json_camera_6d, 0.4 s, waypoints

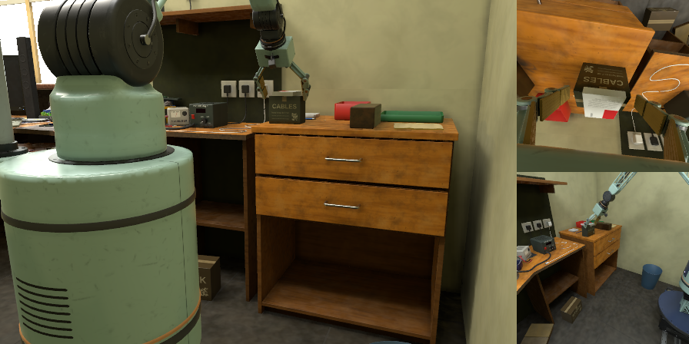R 104 -300 1636, 21 65 73, -93 -10 36, 155. Base. Camera 987, -1 -98 -22
{"arm": {"position": [0.104, -0.300, 1.636], "rotation": [-0.308, 0.757, -0.576, -0.927, -0.104, 0.360], "gripper": 0.155}, "base": [0.000, 0.000, 0.000]}

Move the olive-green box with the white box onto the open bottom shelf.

{"arm": {"position": [0.117, -0.258, 1.673], "rotation": [-0.266, 0.827, -0.495, -0.925, -0.075, 0.373], "gripper": 0.155}, "base": [0.000, 0.000, 0.000]}
